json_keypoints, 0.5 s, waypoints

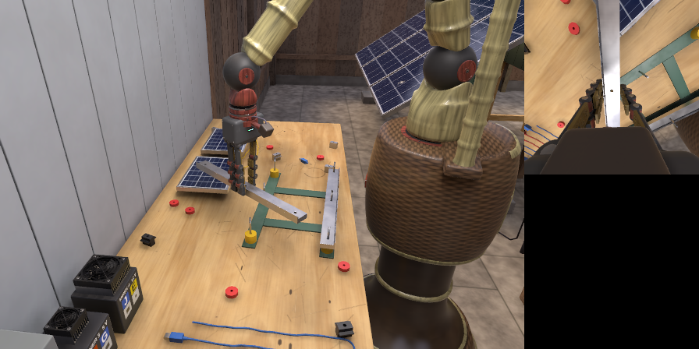R 474 358 115, 0 0 -100, -41 -91 0, 33. Base. Camera 136 1117 584, 32 -82 -47, -93 -36 -1
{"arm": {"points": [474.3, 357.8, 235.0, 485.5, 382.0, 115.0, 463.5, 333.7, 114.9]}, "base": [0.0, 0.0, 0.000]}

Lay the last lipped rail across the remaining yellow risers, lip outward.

{"arm": {"points": [465.9, 323.2, 234.4, 483.5, 334.1, 114.4, 448.7, 312.3, 114.4]}, "base": [0.2, 0.2, 0.000]}
